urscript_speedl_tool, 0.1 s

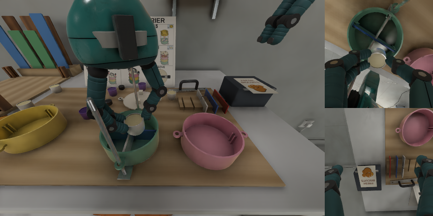R 248 9 209, 0 100 0, -100 0 0, 126, tips 0 -75 146, 12 74 147, -12 74 147. L -48 126 141, 0 100 0, 88 0 47, 25, tips 0 20 145, 12 -21 146, -12 -23 146. Base. Head 0 37. Camera 232, 0 60 80, 100 0 0

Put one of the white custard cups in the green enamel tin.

speedl(in_tool([0.000, 0.000, 0.000, 0.00, 0.00, 0.00]), a=5) # right
rq_move(0) # right
set_thumb([0.000, 0.000, 0.000]) # right
set_index([0.000, 0.000, 0.000]) # right
set_middle([0.000, 0.000, 0.000]) # right
speedl(in_tool([-0.001, 0.000, 0.009, 0.00, 0.00, 0.00]), a=5) # left
rq_move(234) # left
set_thumb([0.000, 0.000, 0.000]) # left
set_index([0.000, 0.000, 0.000]) # left
set_middle([0.000, 0.000, 0.000]) # left
set_base([0.000, 0.000, 0.00])
set_head([0.00, 0.00])
